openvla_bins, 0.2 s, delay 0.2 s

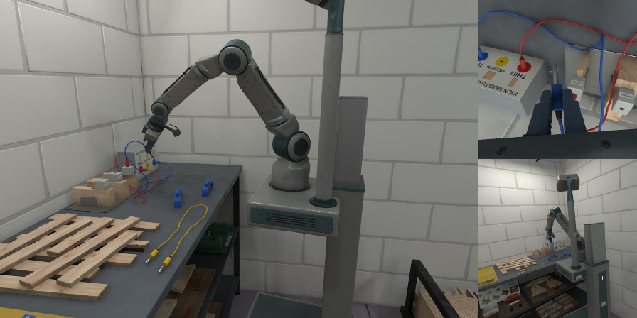R -383 -45 1309, -41 69 60, -13 60 -79, 12. Base. Camera 467, 0 -97 -24

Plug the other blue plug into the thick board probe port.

98 137 109 104 128 156 0 128 128 128
